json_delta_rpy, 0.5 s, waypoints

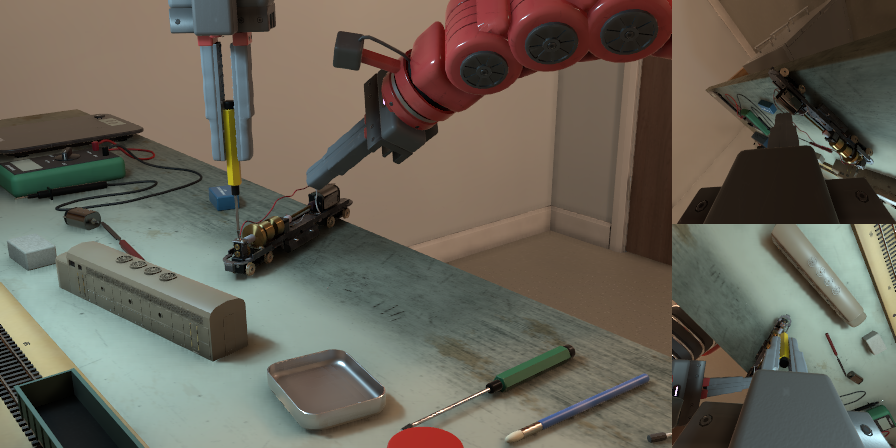R 655 -191 970, 0 0 -100, 76 -65 0, 10. L 527 -247 909, 23 -75 -62, 45 65 -61, 0. Camera 991 447 1140, -54 -78 -32, -82 58 -3

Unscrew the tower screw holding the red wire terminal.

{"right": {"position": {"x": 0.0, "y": 0.5, "z": 0.2}, "grip": 0.01}, "left": {"position": {"x": 0.0, "y": 0.4, "z": -3.2}, "rotation": {"roll": 0.3, "pitch": 0.1, "yaw": 0.0}}}
